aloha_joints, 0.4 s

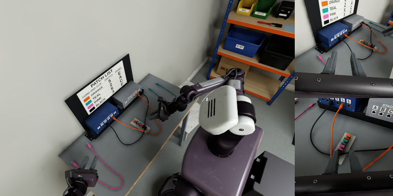R joints 37 77 -52 141 -37 -34 -83, 441 -138 119, 65 38 -66, 50 -87 -1, 22. L joints 65 102 -73 121 -18 32 -105, 479 265 232, 53 -75 -39, -82 -57 0, 30. Torso joints 728. Base. Camera 80 298 965, 43 -49 -76, -79 -60 -6
[1.135, 1.783, -1.270, 2.120, -0.316, 0.557, -1.830, 0.27, 0.647, 1.346, -0.905, 2.466, -0.651, -0.588, -1.455, 0.20, 0.728, 0.000, 0.000, 0.000]

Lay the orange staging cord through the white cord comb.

[1.136, 1.787, -1.270, 2.124, -0.314, 0.557, -1.829, 0.27, 0.764, 0.952, -1.018, 2.404, -1.026, -0.931, -1.149, 0.20, 0.728, 0.000, 0.000, 0.000]
